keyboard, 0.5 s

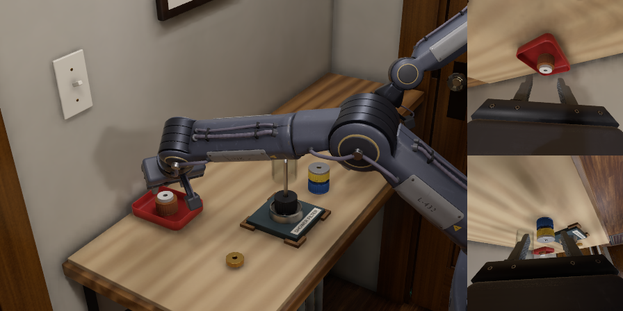R 205 683 1168, -61 76 -21, 32 0 -95, 61. L -163 661 1046, -23 76 61, -94 0 -35, 48. Camera 1627, -2 50 87, 100 5 0

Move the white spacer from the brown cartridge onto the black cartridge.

R> d1 L> a5 f14 w14
